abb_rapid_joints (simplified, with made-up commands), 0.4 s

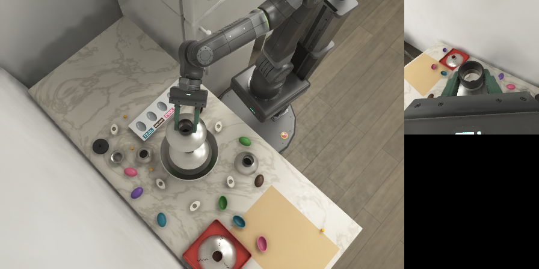R joints 4 6 84 50 57 114, 543 70 401, 58 60 -55, 72 -69 0, 47. Torso joints 412. Camera 672 336 1266, -17 -24 -96, -81 59 0
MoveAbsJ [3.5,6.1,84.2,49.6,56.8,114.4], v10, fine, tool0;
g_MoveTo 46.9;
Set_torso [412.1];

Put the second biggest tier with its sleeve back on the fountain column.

MoveAbsJ [3.6,7.0,86.5,51.3,54.9,111.5], v60, fine, tool0;
g_MoveTo 39.1;
